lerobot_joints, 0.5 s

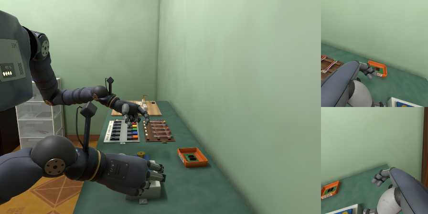R joints -3 32 -6 120 41 -47 60, 513 -178 163, 28 77 -57, 94 -34 0, 62, tips 15 8 124, 24 86 125, 6 86 125, -10 41 66, -22 40 59. L joints -11 42 -9 128 20 -42 88, 483 202 162, 41 -71 -57, -87 -50 0, 63, tips 15 -8 124, 24 -86 126, 6 -86 125, -10 -40 66, -22 -39 60. Torso joints 755. Base. Camera 519 -660 446, 6 97 -24, 100 -5 4
{"right_j1.pos": -2.8, "right_j2.pos": 32.4, "right_j3.pos": -6.3, "right_j4.pos": 120.2, "right_j5.pos": 40.7, "right_j6.pos": -46.8, "right_j7.pos": 60.0, "right_grip.pos": 65, "right_thumb_x.pos": 14.6, "right_thumb_y.pos": 8.4, "right_thumb_z.pos": 124.2, "right_index_x.pos": 23.7, "right_index_y.pos": 85.8, "right_index_z.pos": 125.2, "right_middle_x.pos": 6.0, "right_middle_y.pos": 85.6, "right_middle_z.pos": 124.9, "right_ring_x.pos": -9.9, "right_ring_y.pos": 40.7, "right_ring_z.pos": 66.2, "right_little_x.pos": -21.6, "right_little_y.pos": 39.6, "right_little_z.pos": 59.1, "left_j1.pos": -11.4, "left_j2.pos": 42.4, "left_j3.pos": -9.2, "left_j4.pos": 128.4, "left_j5.pos": 20.5, "left_j6.pos": -41.9, "left_j7.pos": 88.1, "left_grip.pos": 65, "left_thumb_x.pos": 15.1, "left_thumb_y.pos": -8.2, "left_thumb_z.pos": 124.3, "left_index_x.pos": 23.6, "left_index_y.pos": -86.0, "left_index_z.pos": 125.8, "left_middle_x.pos": 6.4, "left_middle_y.pos": -85.9, "left_middle_z.pos": 125.3, "left_ring_x.pos": -10.0, "left_ring_y.pos": -40.2, "left_ring_z.pos": 65.8, "left_little_x.pos": -21.6, "left_little_y.pos": -38.9, "left_little_z.pos": 59.6, "t1.pos": 755.0, "forward.pos": 0.0, "left.pos": 0.0, "turn_left.pos": 0.0}

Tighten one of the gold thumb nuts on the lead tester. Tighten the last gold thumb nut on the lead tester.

{"done": true}
